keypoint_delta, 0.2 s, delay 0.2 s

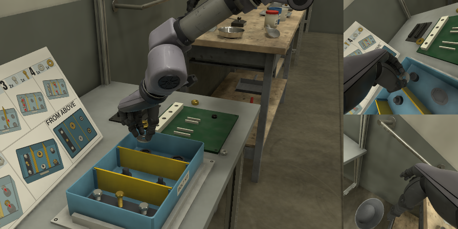R 130 271 1565, 0 100 0, -92 0 39, 96, tips 15 -12 123, 26 105 124, 5 106 125, -16 106 122, -40 102 103. L -68 421 761, 0 100 0, 67 0 -74, 19, tips 15 -31 123, 22 -64 125, 5 -66 125, -12 -43 56, -28 -40 51. Base. Camera 513, 0 44 90, 100 0 0

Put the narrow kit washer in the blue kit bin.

R500500500500500500500500501 L539510404489499510513499491t501486495i500506498m500508497r500500500l500501501 B500500500
